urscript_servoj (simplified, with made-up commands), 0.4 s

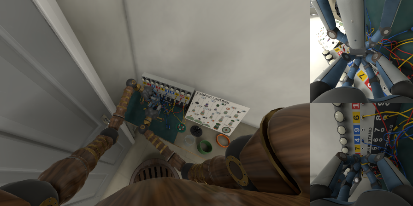R joints 3 -5 -37 91 -93 -69 -42, 650 -140 170, 82 -57 -2, 39 59 -71, 1, tips 0 -12 173, 10 -1 172, 0 8 172, -10 0 173. L joints -1 31 -24 74 59 -89 -46, 685 -148 184, -15 -74 -66, -32 67 -67, 1, tips 0 10 180, 12 -3 181, 0 -10 180, -10 0 180. Torso joints 511. Base. Head -10 54. Camera 108 -13 945, 57 -11 -81, -18 -98 0
right: servoj([0.0446, -0.0800, -0.6514, 1.5866, -1.6148, -1.2094, -0.7402])
right: rq_move(254)
right: set_thumb([0.000, -0.012, 0.173])
right: set_index([0.010, -0.001, 0.172])
right: set_middle([0.000, 0.008, 0.172])
right: set_ring([-0.010, 0.000, 0.173])
left: servoj([-0.0119, 0.5432, -0.4191, 1.2859, 1.0366, -1.5451, -0.8038])
left: rq_move(254)
left: set_thumb([0.000, 0.010, 0.180])
left: set_index([0.012, -0.003, 0.181])
left: set_middle([0.000, -0.010, 0.180])
left: set_ring([-0.010, 0.000, 0.180])
set_torso([0.511])
set_base([0.000, 0.000, 0.0000])
set_head([-0.1827, 0.9484])

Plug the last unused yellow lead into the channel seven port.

right: servoj([0.0450, -0.0788, -0.6508, 1.5862, -1.6140, -1.2082, -0.7408])
right: rq_move(255)
right: set_thumb([0.000, -0.003, 0.167])
right: set_index([-0.007, 0.000, 0.160])
right: set_middle([0.000, -0.007, 0.161])
right: set_ring([0.007, 0.000, 0.160])
left: servoj([-0.0120, 0.5431, -0.4191, 1.2857, 1.0370, -1.5462, -0.8035])
left: rq_move(227)
left: set_thumb([0.000, 0.020, 0.179])
left: set_index([0.020, 0.000, 0.179])
left: set_middle([0.000, -0.021, 0.179])
left: set_ring([-0.021, 0.000, 0.179])
set_base([0.000, 0.000, -0.0003])
set_head([-0.1824, 0.9468])
